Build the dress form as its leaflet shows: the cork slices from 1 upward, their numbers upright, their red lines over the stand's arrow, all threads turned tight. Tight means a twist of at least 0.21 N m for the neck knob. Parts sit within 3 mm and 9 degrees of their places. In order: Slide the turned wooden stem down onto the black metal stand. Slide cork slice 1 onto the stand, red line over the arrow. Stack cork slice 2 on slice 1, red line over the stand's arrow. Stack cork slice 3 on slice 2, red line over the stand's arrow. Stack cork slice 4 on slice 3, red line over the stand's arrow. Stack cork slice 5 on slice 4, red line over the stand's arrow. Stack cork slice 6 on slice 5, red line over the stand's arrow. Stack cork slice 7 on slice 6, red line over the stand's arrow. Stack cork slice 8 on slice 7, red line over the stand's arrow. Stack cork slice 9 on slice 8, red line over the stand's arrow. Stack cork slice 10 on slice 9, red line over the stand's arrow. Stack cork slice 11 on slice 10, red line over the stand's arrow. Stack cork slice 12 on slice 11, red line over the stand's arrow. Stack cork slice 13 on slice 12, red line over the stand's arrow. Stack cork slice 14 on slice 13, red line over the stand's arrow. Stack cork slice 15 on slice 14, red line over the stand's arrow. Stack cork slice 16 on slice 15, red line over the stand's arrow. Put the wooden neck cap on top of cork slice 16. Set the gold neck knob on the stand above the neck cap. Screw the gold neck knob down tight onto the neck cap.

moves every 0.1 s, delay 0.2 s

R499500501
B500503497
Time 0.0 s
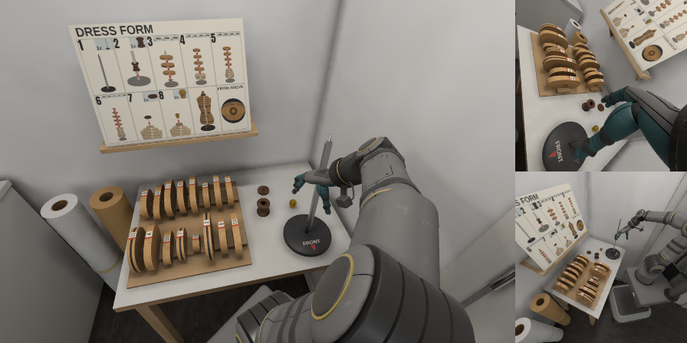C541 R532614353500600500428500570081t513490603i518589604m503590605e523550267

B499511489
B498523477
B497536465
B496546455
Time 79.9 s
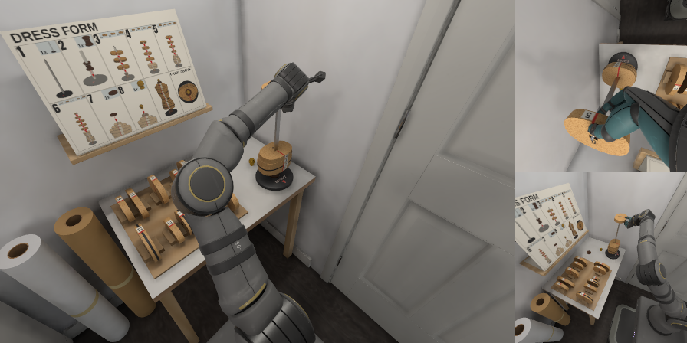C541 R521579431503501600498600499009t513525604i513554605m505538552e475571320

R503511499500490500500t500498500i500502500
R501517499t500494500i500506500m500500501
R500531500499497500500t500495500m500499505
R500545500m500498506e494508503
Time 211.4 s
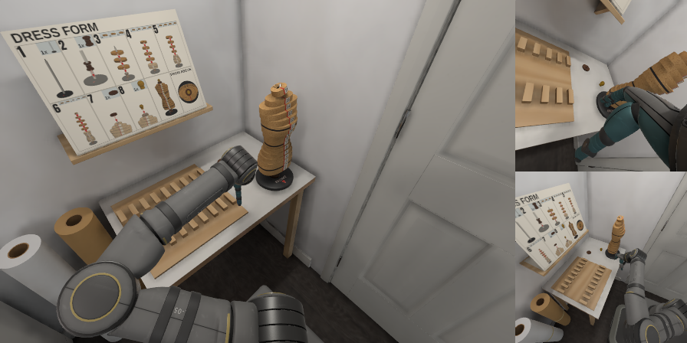C541 R486629375500600500503500600081t512490603i519588605m506590605e445589285

R500473501e500477499
R500472500e500476499
R501474500e500476500
R501477500e500477500
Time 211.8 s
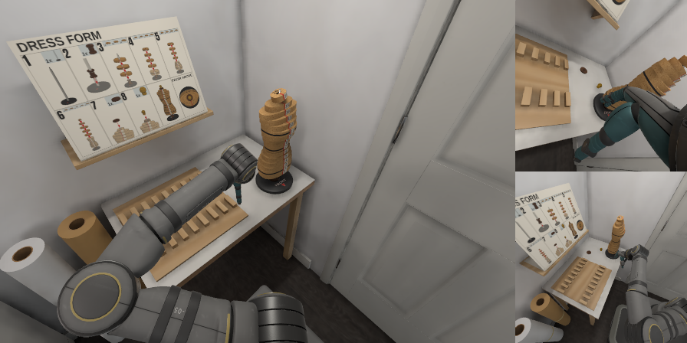C541 R486627375500600500503500600081t512490603i519588605m506590605e445589285

R500478501e500477500
R500478501e500477500
R500478501e500477500
R500478501e500478500
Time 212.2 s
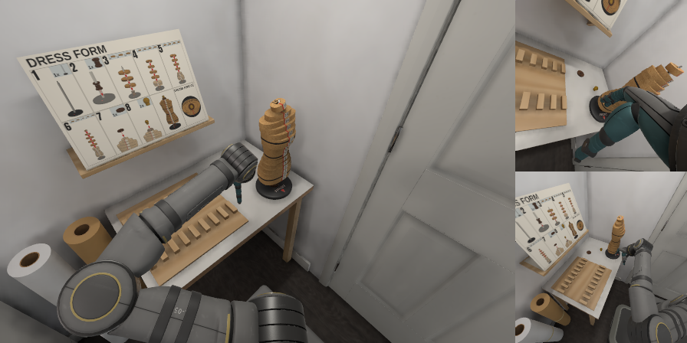C541 R486627375500600500503500600081t512490603i519588605m506590605e445589285

R500478500e500478499
R500478500e499479499
R501482500e499479500
R501490501e499484500
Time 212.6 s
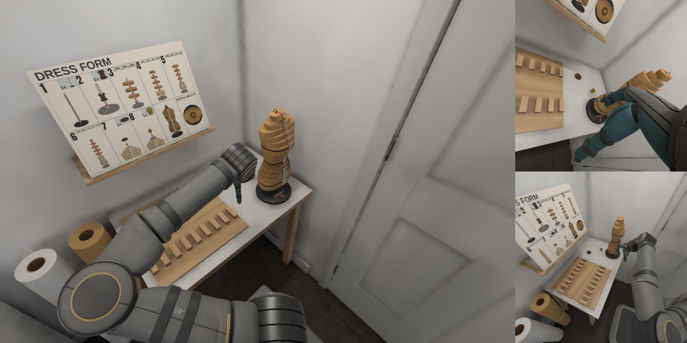C541 R486627375500600500503500600081t512490603i519588605m506590605e445589285

Re499492500
hold
hold
hold
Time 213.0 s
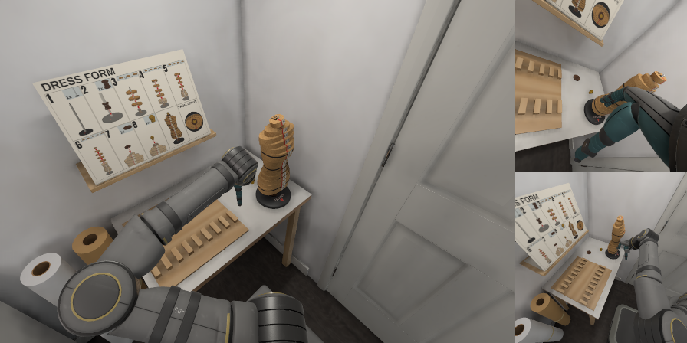C541 R486629375500600500503500600081t512490603i519588605m506590605e445589285

B504496504
B512486512
B522475522
B531465531
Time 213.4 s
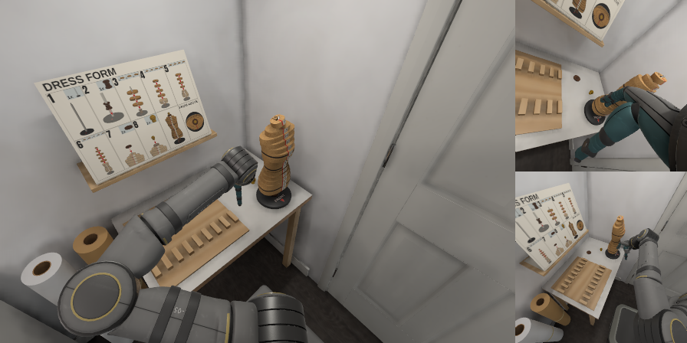C541 R486628376500600500503500600081t512490603i519588605m506590605e445589287

B538459538
B541455541
B541456541
B537459538
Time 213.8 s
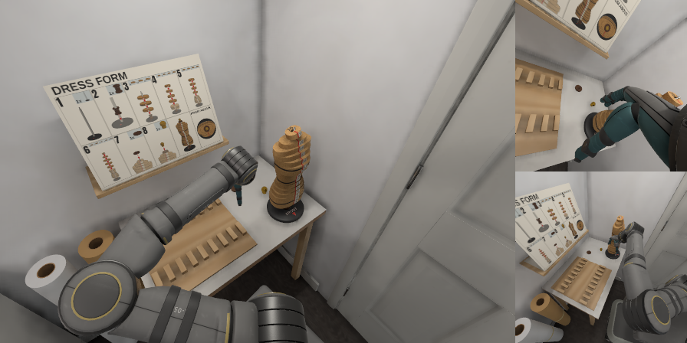C541 R486629375500600500503500600081t512490603i519588605m506590605e445589283

B531466532
B522475524
B512486513
hold
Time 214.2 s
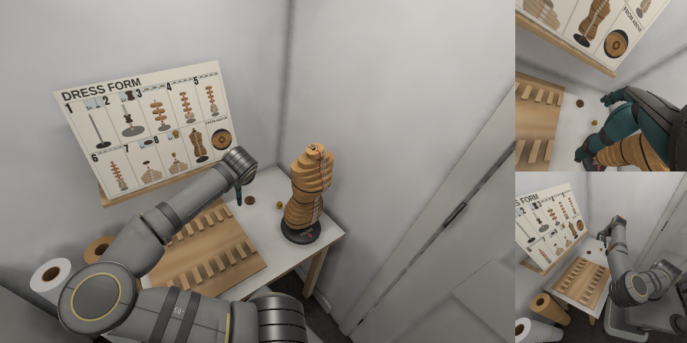C542 R486629375500600499503501600081t512490603i519588605m506590605e445589283

hold
hold
hold
R504498503i501499500m500499500
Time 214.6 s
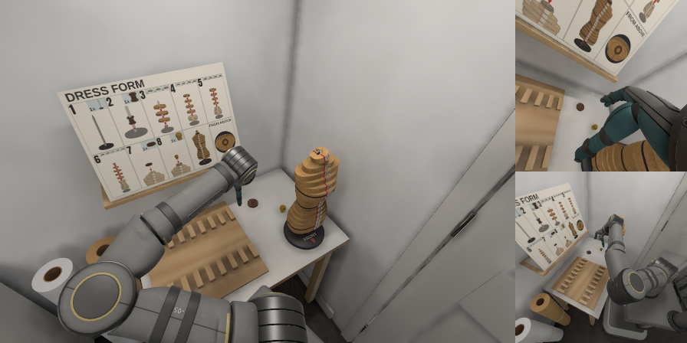C541 R486629375500600500503500600081t512490603i519588605m506590605e445589285

R523487509t500505501i501494501m500494500
R544474518t500511501i500489500m500488500
R560466524t500508501m500489500e527471551
R565463526t500505500m500495500e535471553
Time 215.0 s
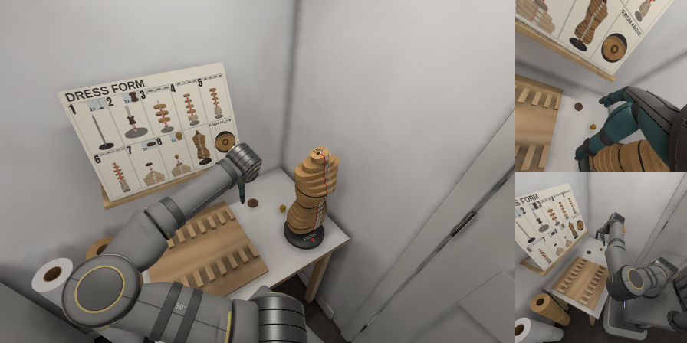C541 R493625378500600500503501600074t513495604i520581607m506583605e447585291

R565463526t500503500i500500499m500497500e541473550
R565462525t500504500i500499500e547474545
R564462525t500501500i500500501e551477541
R563462525t500501500e555482538
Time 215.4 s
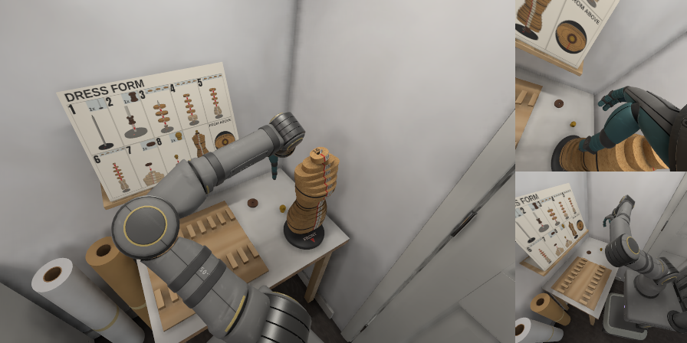C541 R516611388499600499503501600063t513501605i520576605m506577605e461575310

R562463525i500501500e558486534
R559466524501500499500e559492530
R546478519
R531492514
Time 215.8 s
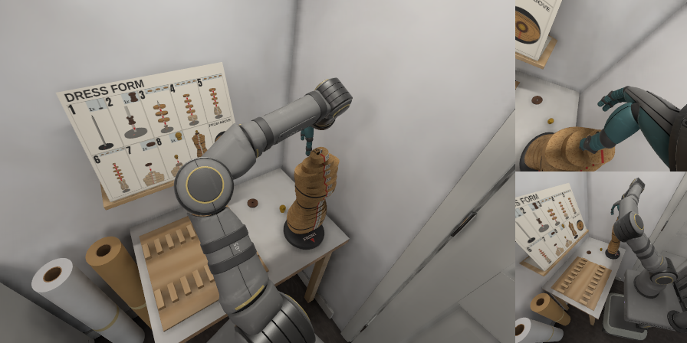C541 R539598397500600499503501600062t513502605i520577606m506576605e482569323

R515504508501500500500
R506509504
R501508501
hold
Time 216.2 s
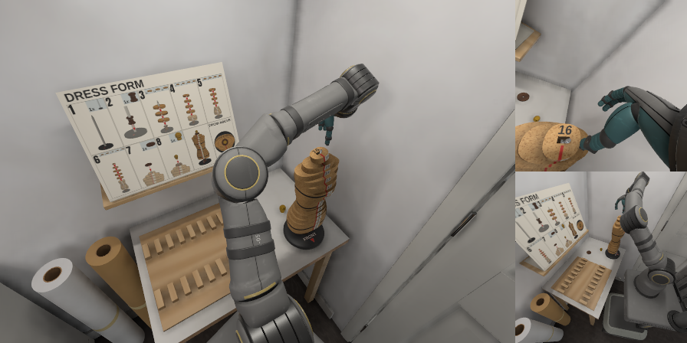C541 R548597400500600499503501600062t513502605i520577605m506576605e491570327

hold
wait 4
R499500500
R499502500
R499504501
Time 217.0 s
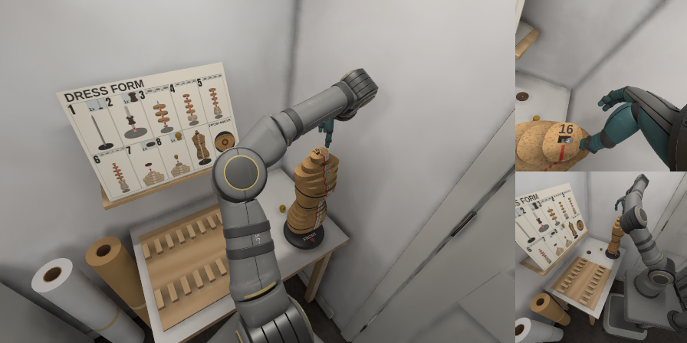C541 R547598400500600500503500600062t513502605i520577605m506576605e490570327

R499506501
R499507501
R500507501
R501506501
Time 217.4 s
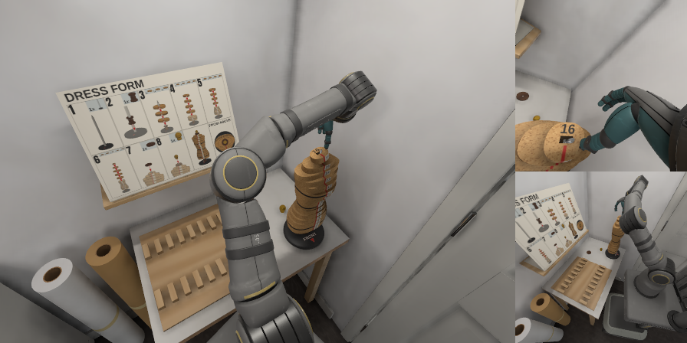C541 R547600400500600500503500600062t513502605i520577605m506576605e489570327

R502505501
R502504500
R502504500
R502504501
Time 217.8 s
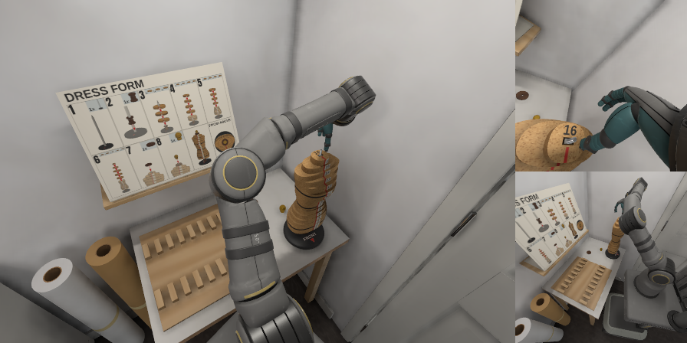C541 R548602401500600500503500600062t513502605i520577605m506576605e489570327

R501504501
R500505501
R499505500
R499505500
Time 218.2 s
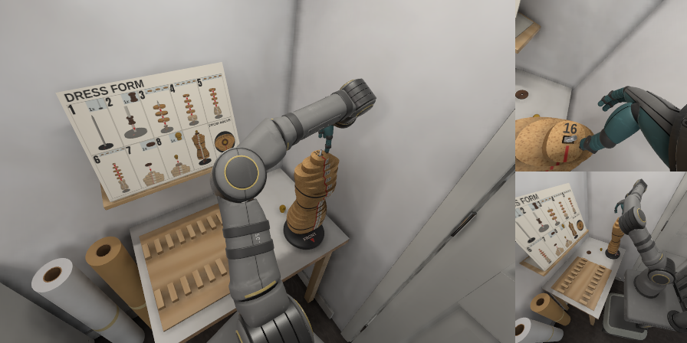C541 R548604401500600500503500600062t513502605i520577605m506576605e490571328

R499503500
R499502500e498503502
hold
hold
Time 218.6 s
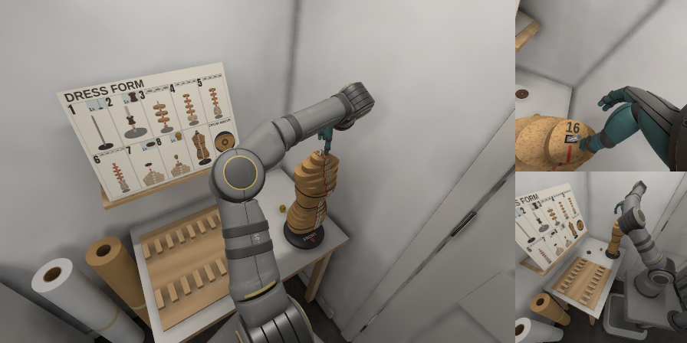C541 R548605401500600500503500600062t512502605i520577605m506576605e489571328

hold
R499496500
R499492500
R499484501
R498481502
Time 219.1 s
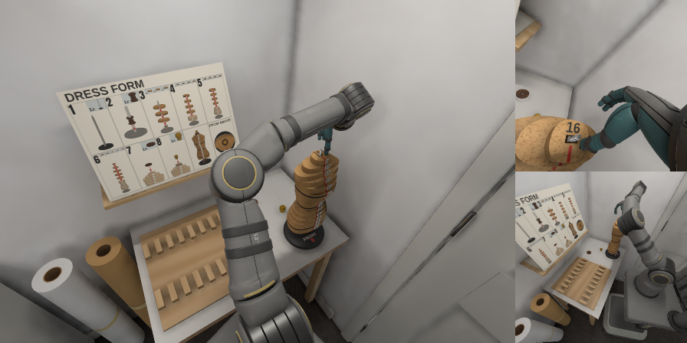C541 R548605401500600500503500600062t512502605i520577605m506576605e489571328

R493487508
R485499515
R473518526e488513507
R464534533e482520509
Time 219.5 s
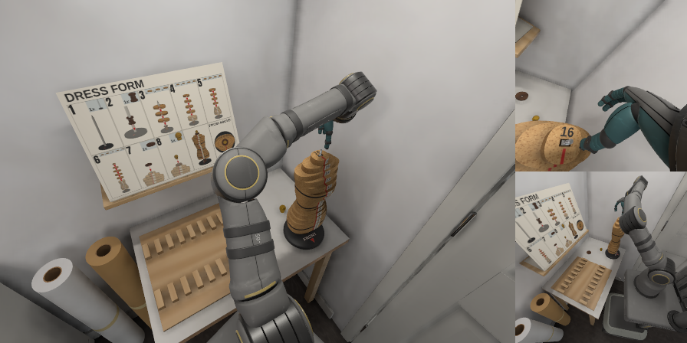C541 R546600403500600500503500600062t512502605i520577605m506576605e490571328

R460547533e477523508
R459553529e476523505
R460558522e474523503
R461562516e473524501
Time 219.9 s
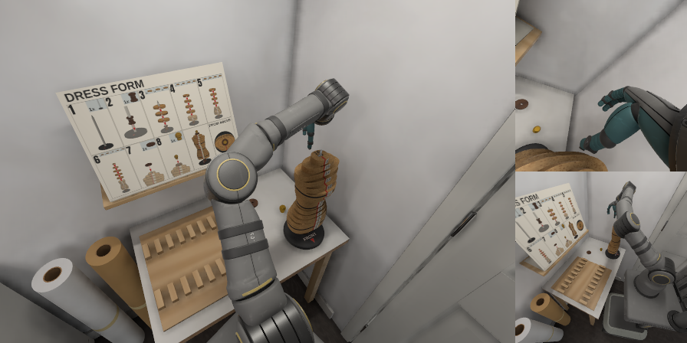C541 R534612413500600500503500600062t512502605i520577605m506576605e483578331

R462564513e475524500
R462565512e477526500
R463565511e480527500
R463565511e483528500
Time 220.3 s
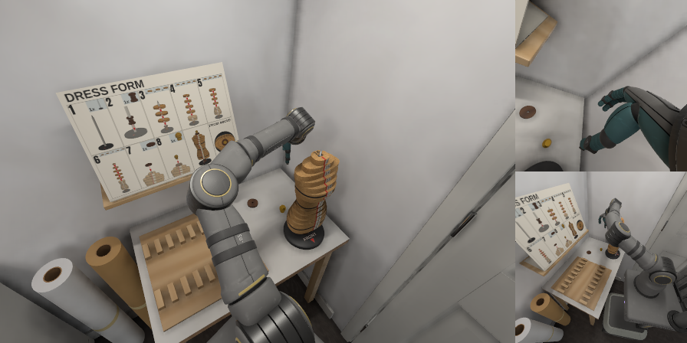C541 R520635419500600500503500600062t512502605i520577605m506576605e474587331

R464565510e486530501
R463565510e488532501
R464565510e491534502
R465565510e494534501
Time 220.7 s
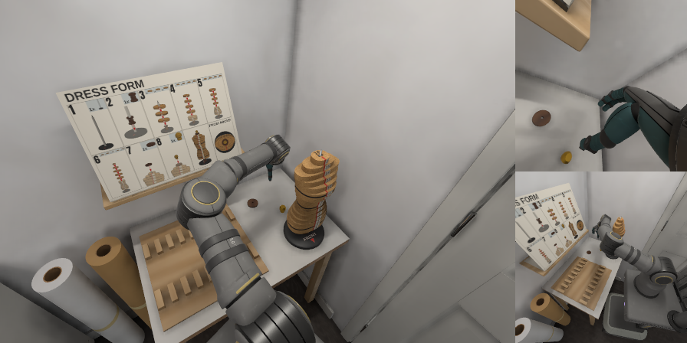C541 R505662423500600499503501600062t512502605i520577605m506576605e468598331

R470561509e498534502
R476554507e501531503
R486540504e503523502
R494527502e504516503
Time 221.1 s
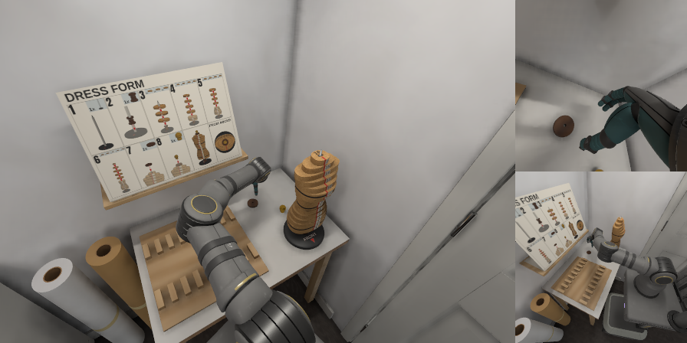C541 R495682426500600499503501600062t512502605i520577605m506576605e467611333

R499514500
R500506500
hold
hold
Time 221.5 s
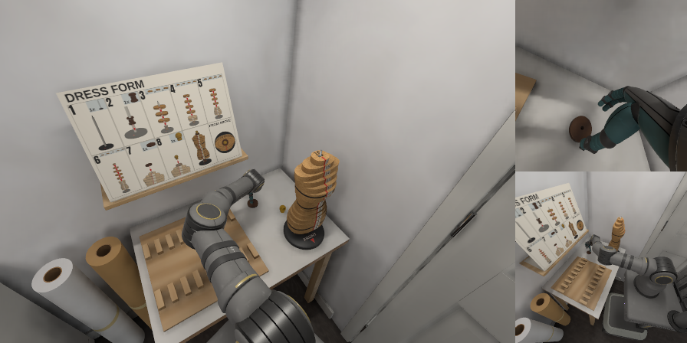C541 R492692427500600500503500600062t512502605i520577605m506576605e468615333

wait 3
R501503500
R501508500t500505500i500498500m500497500
R501514501t500502500m500498500
R501518501t500502500
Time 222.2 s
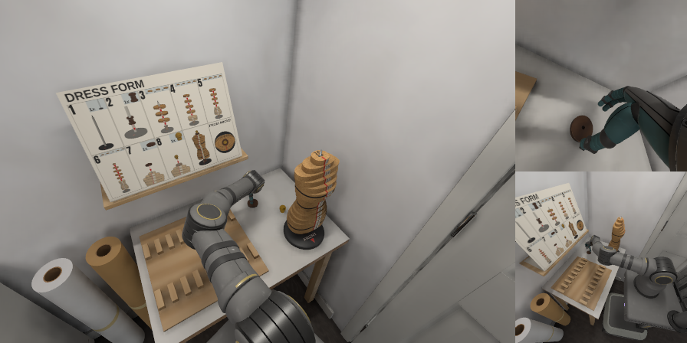C541 R492693427500600500503500600061t512503605i520577605m506576605e469616333

R501520500t501508500i500495500m500496499
R501519500t500501500i500499500m500499500
R500515500t500506500i500497500m500496500
R500511500t500501500i500497500
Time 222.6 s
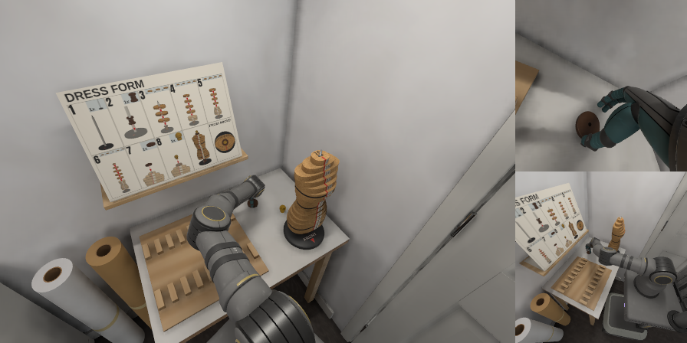C541 R492700427500600500503500600051t513509605i520573605m506572605e471619334

Rt500504500i500495500m500495500
R500502500t500504500i500495500m500495500
Ri500495500m500495500
Rt500504500i500495500m500495500
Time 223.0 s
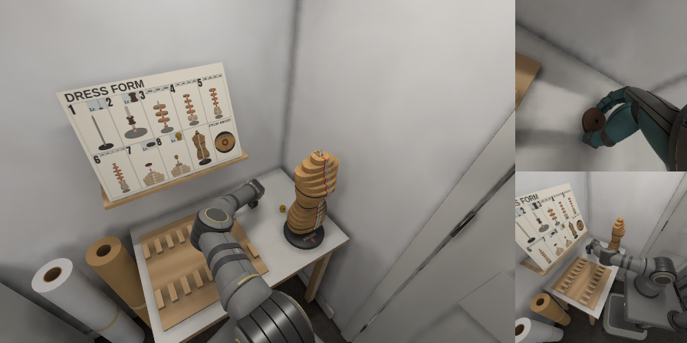C541 R492703427500600500503500600044t513511605i520568605m506568605e471621335

Rt500499500i500495500m499500500
Rt500501500i500499500m500499500
Rt500507499i500498499m500497499
Rt501513498i500496499m500495499
Rt501515498i500494500m500494499
R500500500t501515498i499493500m500493499
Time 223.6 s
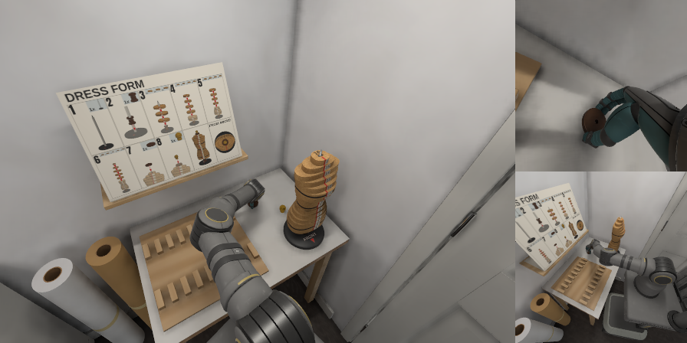C541 R492703427500600500503500600040t513512605i520565605m505566605e472621335

R500496500i499493499m500492499
R500491500500501500500i499493499
R502479497501503500500t500512498i499494499m500493498e490490496
R506467493500506500500t500510499i499495500m500494499
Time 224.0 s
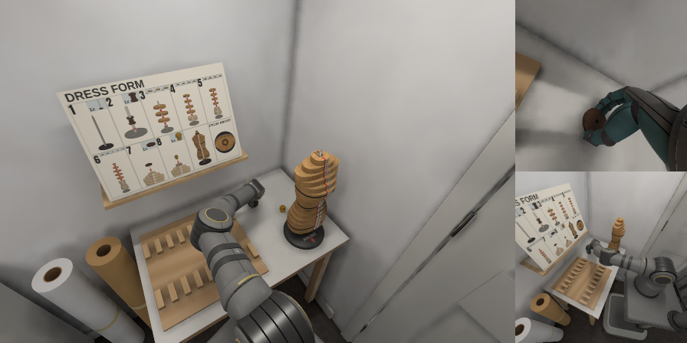C541 R492702427500600500503500600039t513513605i520564605m505565605e471620334

R510453486500511500500
R514442481500516500500i500495499
R516437477500519500500t501513498i500494499e476463478
R518435476499520500500t501514498m500493498e479468477
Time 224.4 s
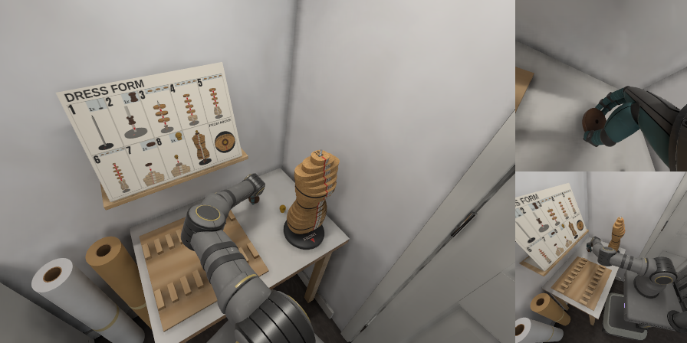C541 R495689424500600501512499599040t513513605i520564606m505565605e464610330

R519434476499521499500t501515497i499494499e481474476
R520434476499522499500e485477478
R521434478499523499500e488482481
R523434479499524500500t501514498e492487486
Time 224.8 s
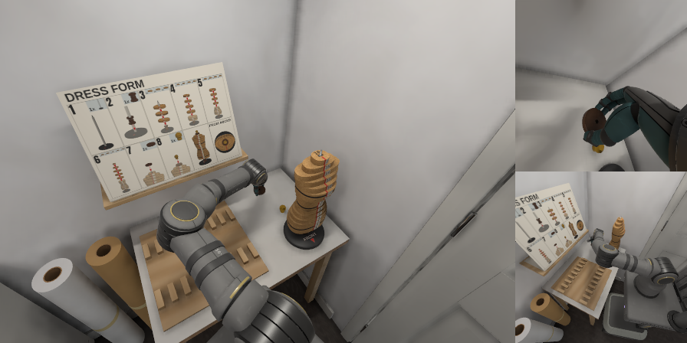C541 R501666415500600501536499593039t513513605i520564605m505565605e457599322

R525434482500525500500e497489492
R527435483500526500500e501492498
R529435485499527499500e507493505
R531436486499528499500e513493513
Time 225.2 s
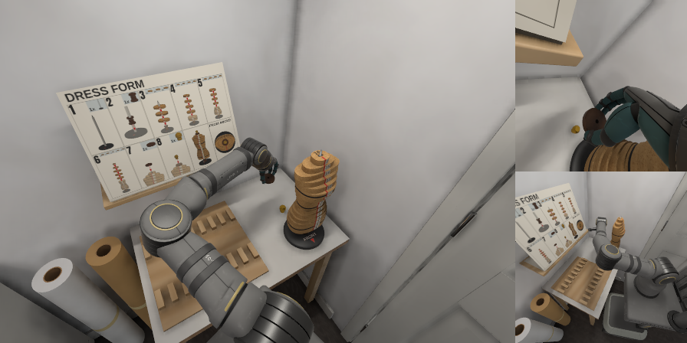C541 R510642408500600501562499578039t513513604i520564605m505565605e456595318

R532436487499529499500e518491516
R533435488500529500500e524488520
R533435488500529500500e530485521
R533437487499528500500e536483522
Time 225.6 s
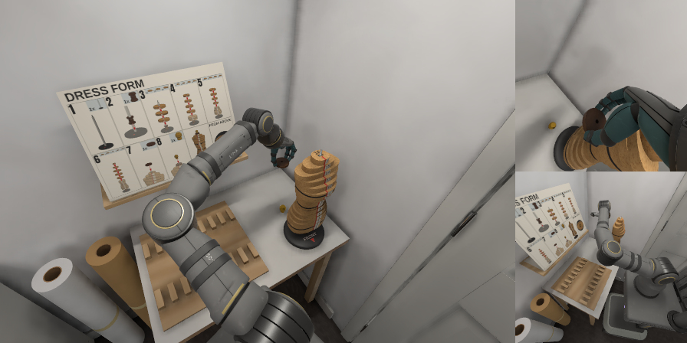C541 R521619403500600500585500552039t513513604i520564605m505565605e461591323

R533444485499528500500
R535454482499528500500
R538476475500528500500
R540497470500526499500
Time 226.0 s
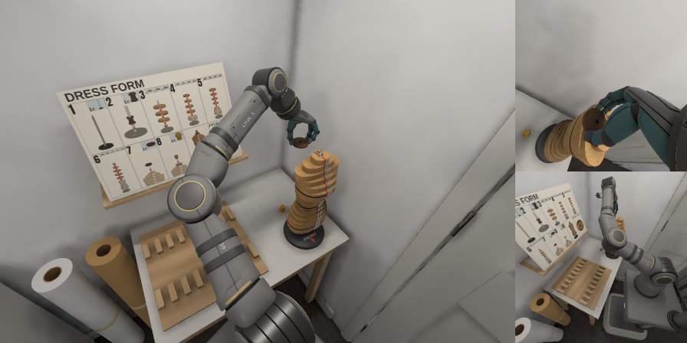C541 R533597398500600500598500519039t513513604i520564605m505565605e475585330

R534510472500521499500t501510499i499496499m500495499
R525511479500514499500t501511498i499495499m500494498e503508506
R513507489500507500500t501513498i499494499m500493498e503507506
Rt501510499i499495500m500495499e501505503
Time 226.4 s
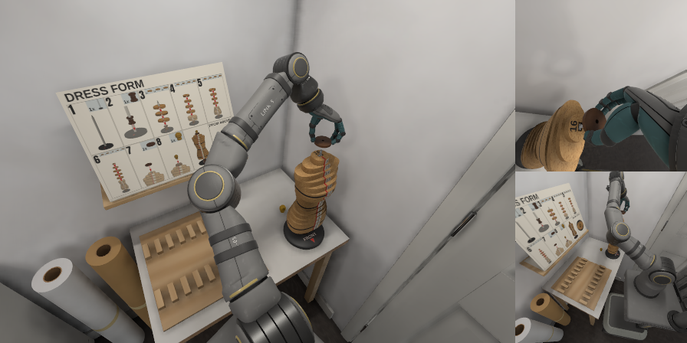C541 R547595388500600500599500487039t513513604i520564605m505565605e479586333

R501501500499501500500
R500500500
hold
hold
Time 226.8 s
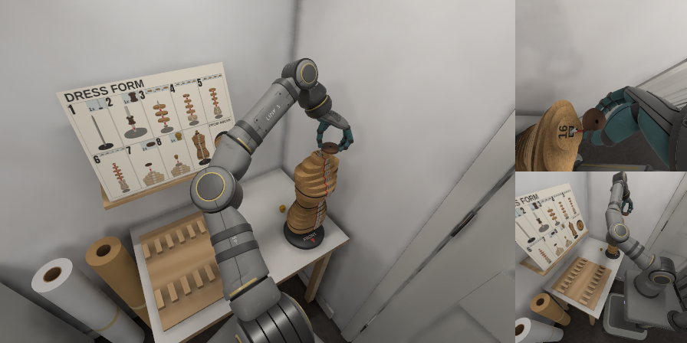C541 R549596386500600500599500484040t513513605i520564606m505565605e479587334

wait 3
R499500501
R497500503
R494501506500500499500
R492502508499500498500
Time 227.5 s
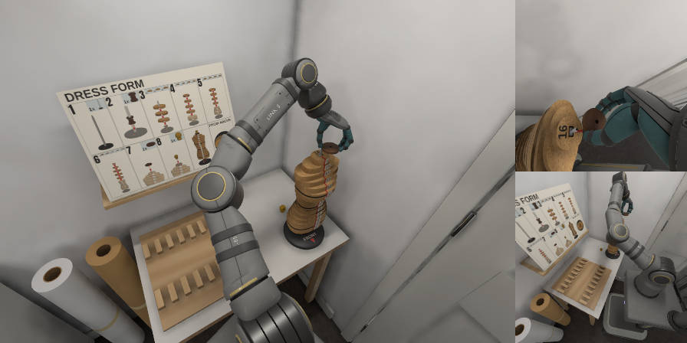C541 R548596387500600500599500484040t513513605i520564606m505565605e479587334

R490503510499500497500
R490504510499500497500
R492505508
R495506505
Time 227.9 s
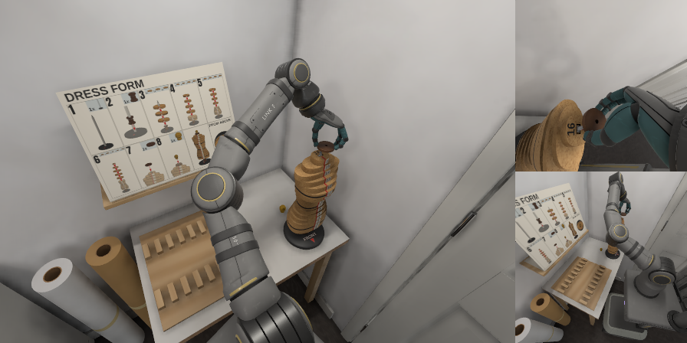C541 R545597390504600499599496484040t513513605i520564606m505565605e479588334

R498506502
R500507500
R500508500
R500509500
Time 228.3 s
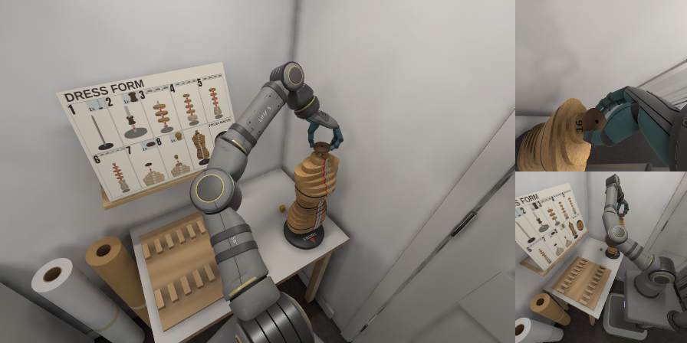C541 R544600391504600499599496484040t513513605i520564606m505565605e478590334

R500510500
R500510500
R500508500
R500506500
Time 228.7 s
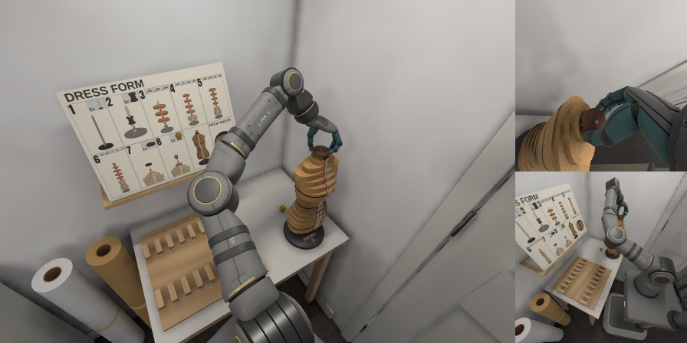C541 R544604391504600499599496484040t513513605i520564606m505565605e476591334

hold
hold
hold
Rt500508499i499496499m500496499
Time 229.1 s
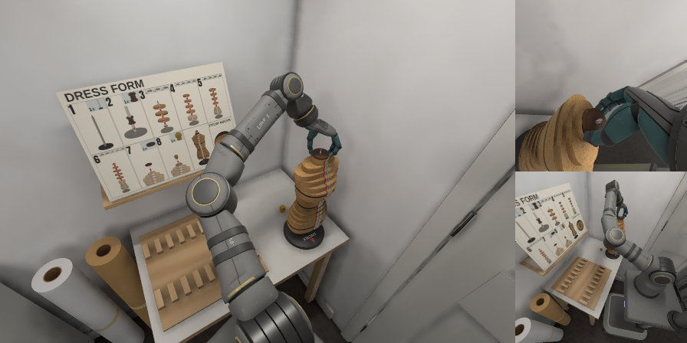C541 R544605391504600499599496484040t513513605i520564606m505565605e476592334

Rt500503500i500499500m500499500
Rt500499500i500501500m500501500
Rt500499500i500501500m500501500
Rt500498500i500502500m500502500
Rt500498500i500503500m500502500
Rt500495500i500507500m500505500
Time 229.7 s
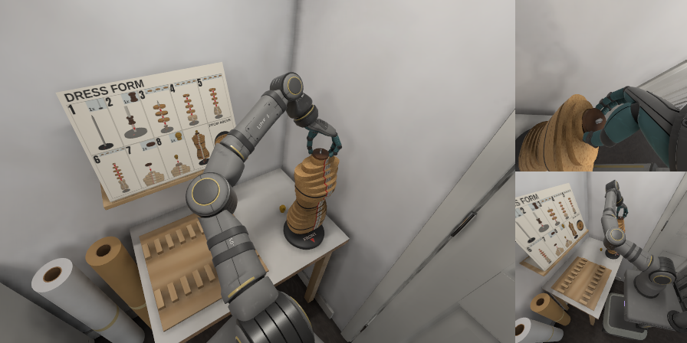C541 R544605391504600499599496484043t513511605i520566606m505567605e476592334

Rt500494500i500508500m500507500
hold
hold
hold
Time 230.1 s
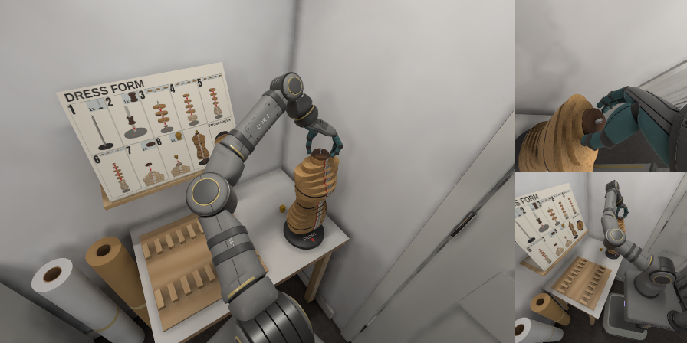C541 R544605391504600499599496484056t513505605i520574606m505574605e476592334

R499498500
R499497500
R500492500
R500487500t500502500i500499500m500497500
R500480501499499500500t500505500i500497500m500495500
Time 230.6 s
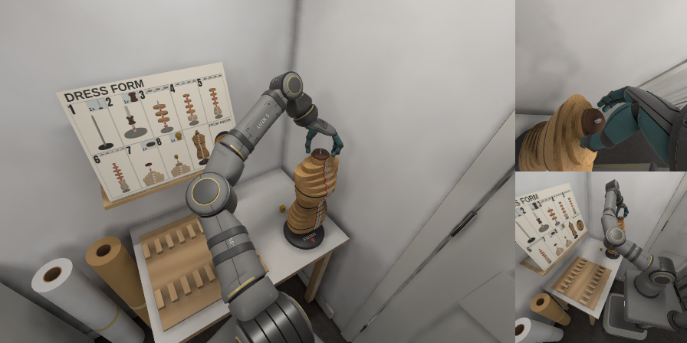C541 R544604391504600498599496484058t513504605i520575606m505574605e476591334

R498478505500498500500m500495500
R492485519500491501500t500504500i500496500m500495500
R485498534500484501500t500504500i500497500e512497504
R481518542500477501500i500496500e502506504
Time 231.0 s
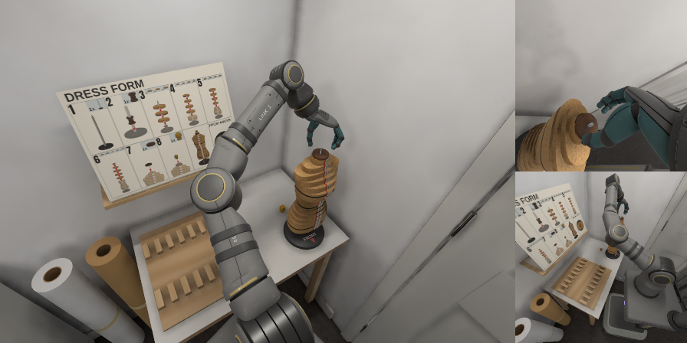C541 R543597393504600498599496487049t513509605i520572606m505569605e480587334

R481537541500473502500t500499500i500500499e490515501
R482555532501470502500t500504500i500498500m500497500
R485566524501470502500t500501500i500498500m500499500
R486572517501472502500t500504499i500497500m500498499
